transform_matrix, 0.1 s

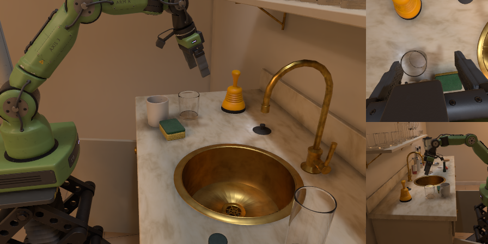R 564 113 202, 35 9 -93, 22 -98 -1, 94. Camera 363 -807 468, 14 88 -45, 99 -16 -1
matrix: 0.911 0.216 0.351 0.564 0.198 -0.976 0.087 0.113 0.362 -0.010 -0.932 0.202; gripper: 0.094

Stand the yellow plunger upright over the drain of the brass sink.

matrix: 0.878 0.251 0.407 0.597 0.225 -0.968 0.110 0.145 0.422 -0.005 -0.907 0.179
